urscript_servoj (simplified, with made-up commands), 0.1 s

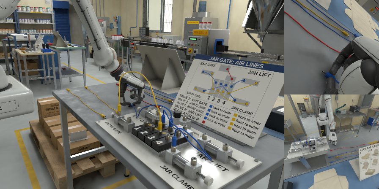R joints -1 39 116 59 -19 -35, 654 -21 2, -2 -6 -100, 96 -29 0, 1, tips 24 50 155, 26 80 157, 9 64 89, -14 61 80, -31 59 72. Torso joints 582. Base. Camera -2 -849 390, 63 72 -29, 76 -65 2
servoj([-0.0247, 0.6889, 2.0169, 1.0237, -0.3373, -0.6075])
rq_move(253)
set_thumb([0.024, 0.050, 0.155])
set_index([0.026, 0.080, 0.157])
set_middle([0.009, 0.064, 0.089])
set_ring([-0.014, 0.061, 0.080])
set_little([-0.031, 0.059, 0.072])
set_torso([0.582])
set_base([0.000, 0.000, 0.0000])

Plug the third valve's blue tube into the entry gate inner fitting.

servoj([-0.0238, 0.6772, 2.0194, 1.0440, -0.3307, -0.6330])
rq_move(248)
set_thumb([0.024, 0.047, 0.154])
set_index([0.026, 0.081, 0.157])
set_ring([-0.014, 0.062, 0.079])
set_little([-0.030, 0.059, 0.073])
